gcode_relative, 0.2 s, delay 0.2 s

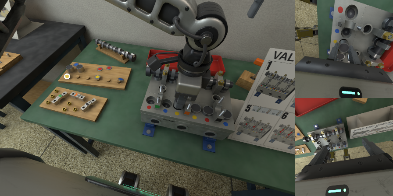R 468 -178 350, 0 0 -100, 0 -100 0, 110. L 360 -19 144, 0 0 -100, 100 0 0, 31. Base. Head 14 53. Camera 112 18 462, 58 15 -80, 25 -97 0

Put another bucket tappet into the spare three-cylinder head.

T2 G91 G1 X-0.1 Y-0.1 Z-1.2 A0.0 B0.0 C0.0 S0.4
